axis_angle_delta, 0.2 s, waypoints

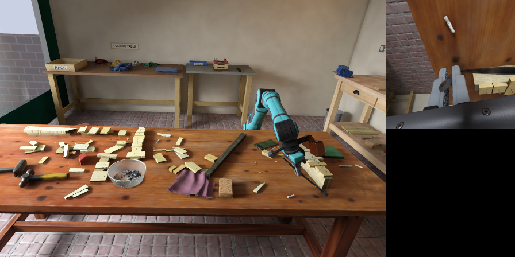R 1023 -30 911, 4 42 -91, -99 -12 -10, 7. Base. Camera 1914 -521 1543, -90 1 -44, 0 100 4

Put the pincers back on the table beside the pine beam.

position: 1.0 7.4 -7.4; rotation: 0.97 0.21 0.13 1.2; gripper: 0.0
base: 0.0 0.0 0.0
